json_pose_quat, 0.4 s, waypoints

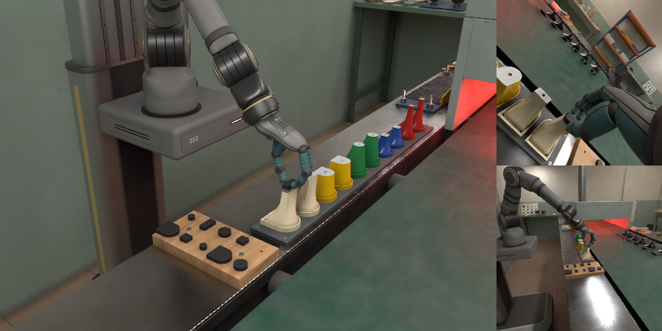R 530 -164 865, 2 -1 -100, 100 3 2, 15, tips 13 25 104, 20 53 105, 5 52 105. Base. Camera 966 -828 1277, -56 70 -44, 78 62 0
{"arm": {"position": [0.530, -0.164, 0.865], "rotation": [0.009, 0.697, 0.717, 0.005], "gripper": 0.015, "thumb": [0.013, 0.025, 0.104], "index": [0.020, 0.053, 0.105], "middle": [0.005, 0.052, 0.105]}, "base": [0.000, 0.000, 0.000]}

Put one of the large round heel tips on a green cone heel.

{"arm": {"position": [0.511, -0.197, 0.909], "rotation": [0.005, 0.614, 0.790, 0.002], "gripper": 0.031, "thumb": [0.013, 0.017, 0.104], "index": [0.020, 0.061, 0.105], "middle": [0.005, 0.060, 0.105]}, "base": [0.001, 0.000, 0.000]}
